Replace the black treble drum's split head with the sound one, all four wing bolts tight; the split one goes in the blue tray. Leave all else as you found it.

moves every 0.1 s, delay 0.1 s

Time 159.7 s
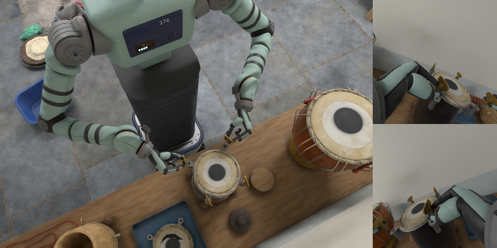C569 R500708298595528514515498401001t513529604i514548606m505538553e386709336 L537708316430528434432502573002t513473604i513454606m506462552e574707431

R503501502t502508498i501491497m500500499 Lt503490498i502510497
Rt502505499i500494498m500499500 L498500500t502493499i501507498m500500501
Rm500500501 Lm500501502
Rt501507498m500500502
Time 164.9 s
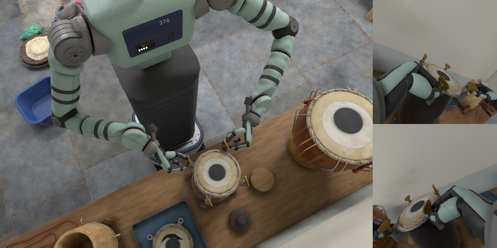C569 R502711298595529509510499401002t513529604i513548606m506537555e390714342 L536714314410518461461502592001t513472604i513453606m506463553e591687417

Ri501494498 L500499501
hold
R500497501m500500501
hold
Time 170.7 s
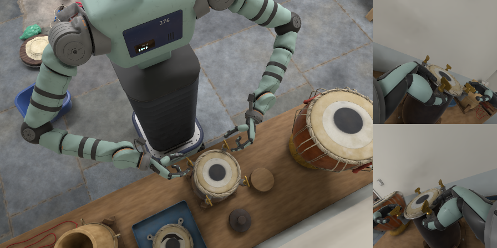C569 R498712298588528539541498409026t513513604i513566605m506537562e380692320 L540713316410519461461502592025t513487604i512435606m506463562e593683420

R492478499495497508500 L502481493504502488500
R496480500491496513500 L495483483507503481500
R500484502487495518500 L490487474509503475500
R502489503484493523500 L488491470511503472500
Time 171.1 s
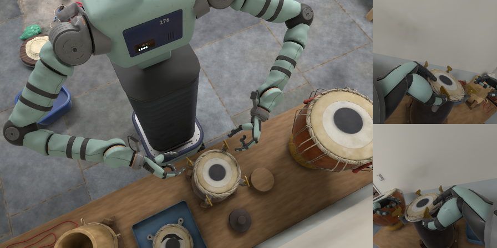C569 R495704297582541540545496411026t513513604i513566605m506537562e377678313 L541706313414537466464502593025t513487604i512435605m506463562e598669414

R502493504483492526500 L486493469512504470500
R501495505482492527500 L487496471511504470500
R502495506481492528500 L488499474510503472500
R503495507481492528500 L489503479508502477500
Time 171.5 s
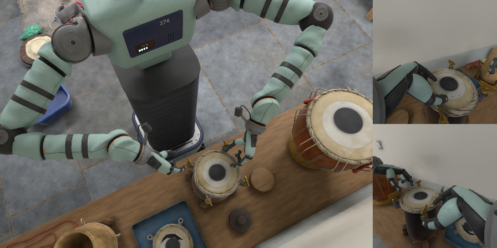C569 R495703298556577532556493418026t513513604i513566605m506537562e384658302 L537706300437575479470501595025t513487604i512435605m506463562e594643388

R504496507482492527500 L492508486505502483500
R505496508483493525500e540474486 L495511492503501490500
R506497508485494521500 L498512497502500496500
R505498507489496516500 L500510500
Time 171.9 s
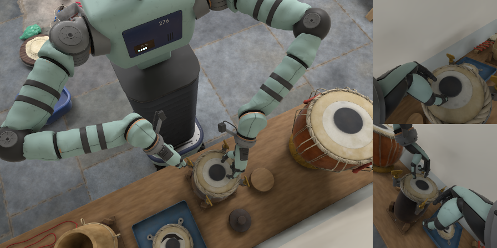C569 R495703300517598511568496427026t513513604i513566605m506537562e400645295 L534710292458590488473500596025t513487604i512435605m506463562e583635373

R503498506494497510500 L499506502
R501498505497499505500 L499506502500500499500i500499501e498503497
Lt498500500
hold
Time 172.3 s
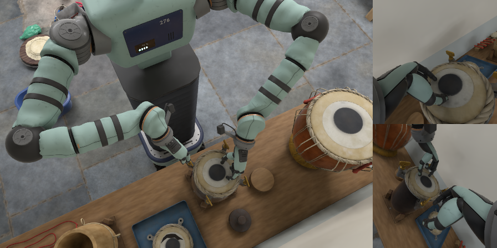C569 R496702302500600500571500430026t513513604i513566605m506537562e410641294 L534712292459591488473500596025t514487604i513434605m506463562e582635372

R500500499 Li499499500
Lt497500500
R500504499 Lt496500500
R501512498
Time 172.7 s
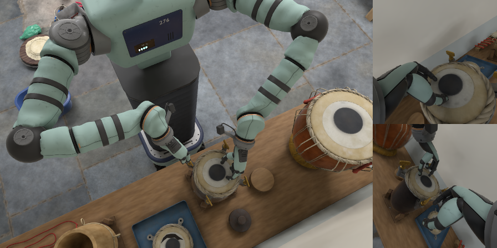C569 R496702302500600500571500430026t513513604i513566605m506537562e410641293 L534712292460591488473500596025t514487604i513435605m506463562e582635372

R500515499
R497511502
R496506505 Lt495500500
R497502509 Li499498501
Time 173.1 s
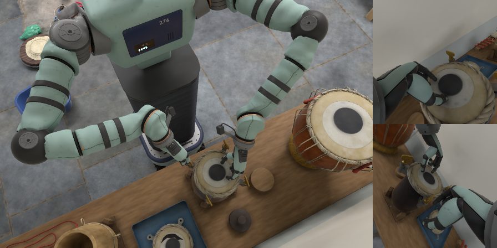C569 R495708302500600500571500430026t513513604i513566605m506537562e410646293 L534712292460591488473500596025t514487604i513435605m506463562e582635372

R500500511
R503499510 L499506501
R506499508 Lt495500500
R510499508 Li499497500
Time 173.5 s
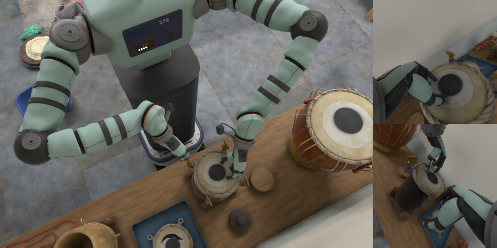C569 R495709306500600500571500430026t513513604i512566605m506537562e412647293 L534712292460591488472501596025t514487604i513435606m506463562e582635372

R514499504
R518499498
R517499491 Lt495500501i500497500
R512500482 Li500497500
